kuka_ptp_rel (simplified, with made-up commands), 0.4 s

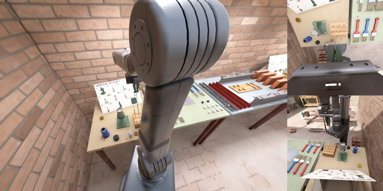R joints -36 8 94 -1 78 11, 384 153 385, 1 -1 -100, 42 -91 1, 5. Torso joints 487. Base. Camera -87 16 768, 74 14 -66, 19 -98 0

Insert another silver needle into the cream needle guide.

PTP_REL {A1 -11.02, A2 3.89, A3 -7.18, A4 0.18, A5 3.50, A6 10.98}
GRIP(0.0)
